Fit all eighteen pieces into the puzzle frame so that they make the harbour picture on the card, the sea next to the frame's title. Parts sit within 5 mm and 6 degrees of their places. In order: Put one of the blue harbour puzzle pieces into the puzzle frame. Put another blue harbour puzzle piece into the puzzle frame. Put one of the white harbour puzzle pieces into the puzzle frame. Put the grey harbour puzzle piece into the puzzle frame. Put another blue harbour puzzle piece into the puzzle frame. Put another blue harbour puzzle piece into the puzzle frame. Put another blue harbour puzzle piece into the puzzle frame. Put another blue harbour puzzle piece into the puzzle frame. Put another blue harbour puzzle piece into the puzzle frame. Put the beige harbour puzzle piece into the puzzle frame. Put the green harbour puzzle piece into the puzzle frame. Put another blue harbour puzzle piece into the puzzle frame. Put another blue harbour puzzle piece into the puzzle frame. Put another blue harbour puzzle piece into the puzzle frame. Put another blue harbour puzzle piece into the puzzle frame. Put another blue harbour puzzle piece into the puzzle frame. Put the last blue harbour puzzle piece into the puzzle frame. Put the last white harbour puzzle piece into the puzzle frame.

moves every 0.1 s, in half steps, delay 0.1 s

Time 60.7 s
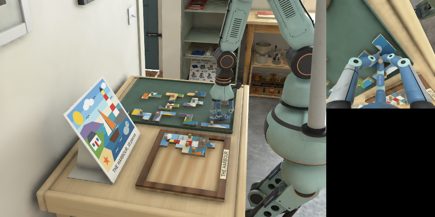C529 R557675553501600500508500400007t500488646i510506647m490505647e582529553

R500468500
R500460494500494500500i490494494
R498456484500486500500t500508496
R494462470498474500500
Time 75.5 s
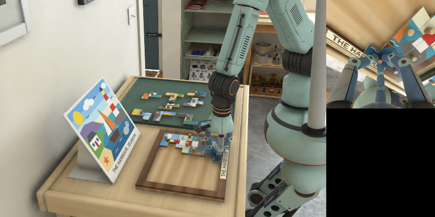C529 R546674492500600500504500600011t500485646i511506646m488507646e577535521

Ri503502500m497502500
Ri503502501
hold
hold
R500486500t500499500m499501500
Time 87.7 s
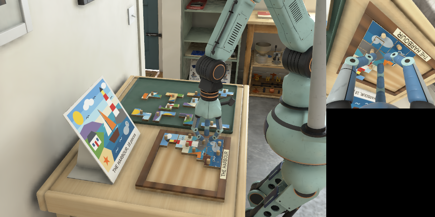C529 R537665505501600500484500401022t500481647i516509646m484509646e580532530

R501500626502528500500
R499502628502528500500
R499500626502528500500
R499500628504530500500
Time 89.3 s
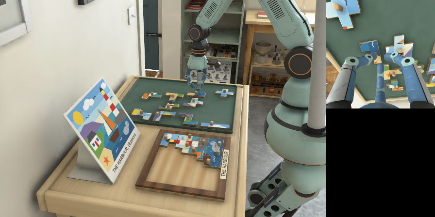C529 R538667610500600499417500444022t500481647i516509646m484509646e581536576

R498516516
R500514504
hold
hold
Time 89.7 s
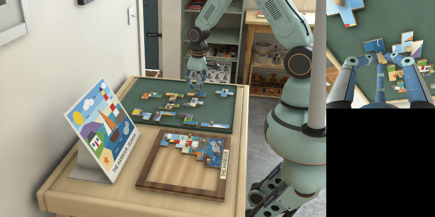C529 R538670612500600499416500445022t500481647i516509646m484509646e579538578

hold
R498514500
R498526500500500498500
R498528498
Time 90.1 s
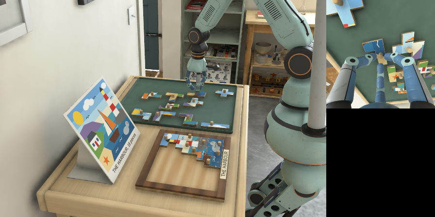C529 R538672612500600500416500445022t500481647i516509646m484509646e579538579

R500522498
R502514500
hold
hold
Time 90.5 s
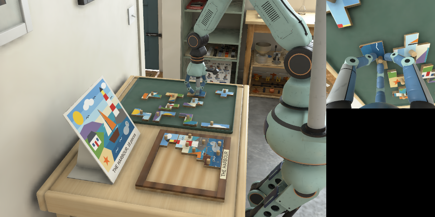C529 R538676612501600500416501445022t500481647i516509646m484509646e576541580

Rt500506500i496498500m504498500
hold
Rt500506500i496498500m504498500
Rt500506500i496498500m504498500
Rt500506500i496498500m504498500
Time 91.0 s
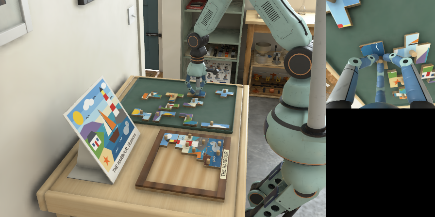C529 R538676612501600500416501445013t500486647i513507647m487507647e576541581

Rt500504500i496497500m504498500
Rt500503498i497498498m503498498
Rt500506496i493496495m507496495
Rt500509495i489494493m511493493
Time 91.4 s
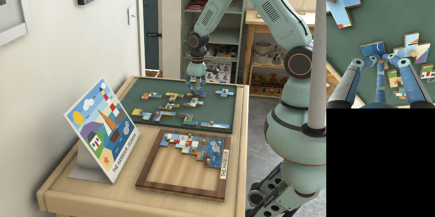C529 R538675612501600500416501445008t500489647i511507647m489507647e576541580

Rt500509495
hold
hold
R500484500
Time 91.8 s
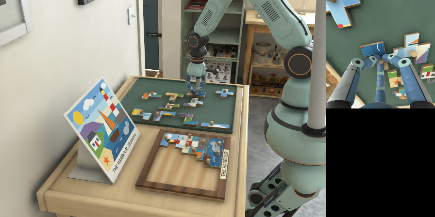C529 R538676612501600500416501445007t500490646i510506646m489506646e576541581

R500468498
R500458490500498500500
R500456476500492500500
R499462454500486500500
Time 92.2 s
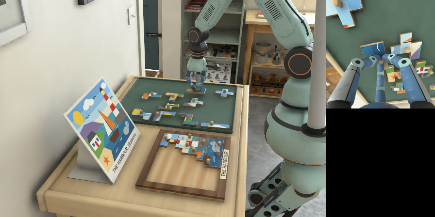C529 R538668610501600500417501444007t500490646i510506646m489506646e579538578

R501470430498478500500
R501484402498470500500
R501496382500464500500
R501500374500462500500
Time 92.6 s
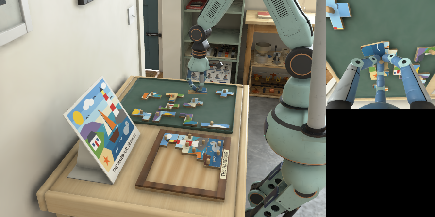C529 R538663593501600500429500429007t500490646i510506646m489506646e583532569

R501500372498460500500
R501500372498460500500
R501500372498460498500
R501500372498460498500
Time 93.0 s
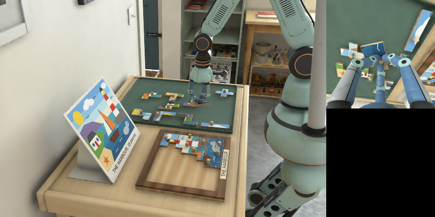C529 R538663561501600501457501410007t500490646i510506646m489506646e585528554

R501500372498460500500
R501500372498462500500
R501500372496462500500
R501502370496460500500
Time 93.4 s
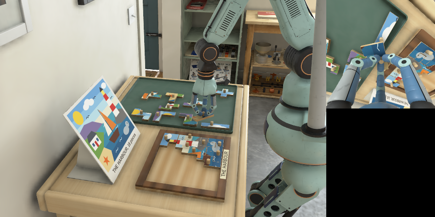C529 R538663537501600502482502402007t500490646i510506646m489506646e585527547

R501502372498460500500
R501500370498460500500i489494494m511495494
R501500370498460498500
R499500372498462500500
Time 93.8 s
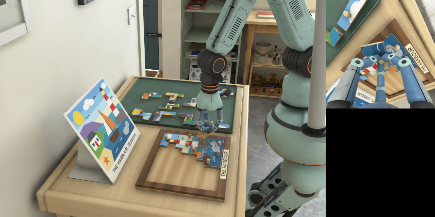C529 R538663509501600502512502401007t500491646i510506646m489507646e583529535

R501500370496460500500
R501500372496460498500
R499502374498462500500
R499504394498468500500
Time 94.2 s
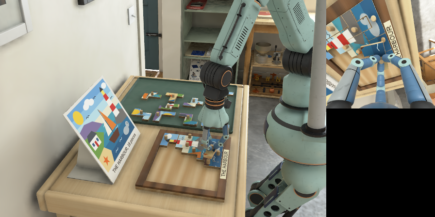C529 R538663481501600501541501409007t500491646i510506646m490507646e580533521

R501506418498474500500
R499512444498482500500
R500518466498490500500
R500522484
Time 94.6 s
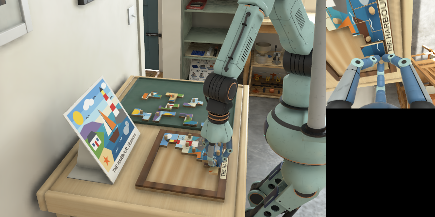C529 R539665465501600502556501417007t500491646i510506646m490507646e578539511

R500524496
R500522500
R500516500
R500510500
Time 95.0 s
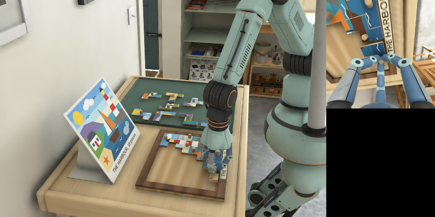C529 R539670464501600501556500417007t500491646i510506646m490507646e576542508

hold
hold
hold
R500500502500500502500
R500502504502502504500
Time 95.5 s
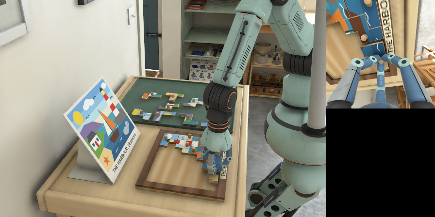C529 R539671464501600501556500417007t500491646i510506646m490507646e575542507

R500504502
R500508500
R500512500t500507497i488495494m511493494
R500512500
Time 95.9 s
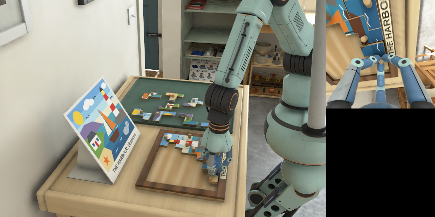C529 R539673465499600502556502417007t500491646i510506646m489507646e575543507

R502508502
R506506502
R504504502
hold
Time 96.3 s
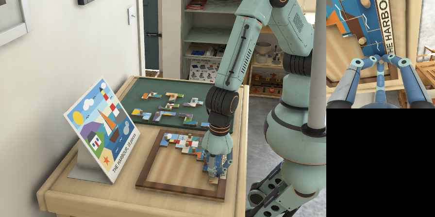C529 R539674465499600502556502417007t500490647i510507646m489506646e575543506

hold
Rt500506497i491496495m509496495
Rt500502499i497499499m503498499
Rt500499500i501501500m499500500
Rt500497500i503502500m497501500
Rt500495500i504502500m496502500
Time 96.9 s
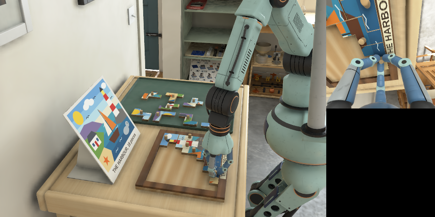C529 R539674465499600502556502417009t500490647i511507647m488507647e575543506

Rt500491500i506503500m494504500
Rt500493500i504502500m496502500
Rt500496500i502501500m499501500
hold
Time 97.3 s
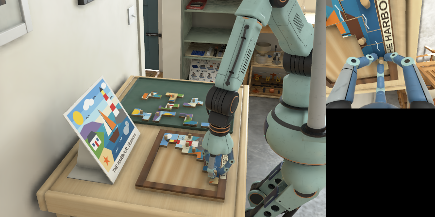C529 R539674465499600502556502417022t500481647i516510646m483510647e575543506

hold
R500486500
R500472502
R498466510
R496468524498502498500
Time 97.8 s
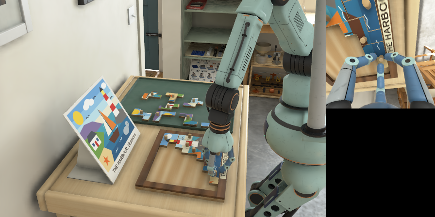C529 R539671465499600502556502417022t500481647i516510646m484509647e576542507

R490476544
R485482568498500498500
R481492594
R477498612
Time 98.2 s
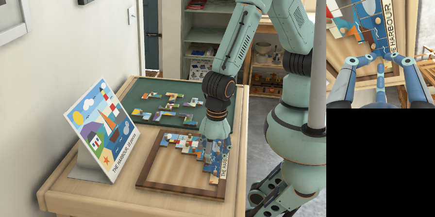C529 R537666474500600500555500417022t500481647i516510646m484510647e578537515

R475500620500500500500
R475500620
R475500622
R475500620502502500500
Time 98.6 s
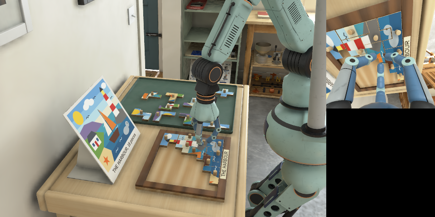C529 R532665503500600498555499417022t500481647i516510646m484509647e577533532

R473500622
R473500622
R475500622
R475500622
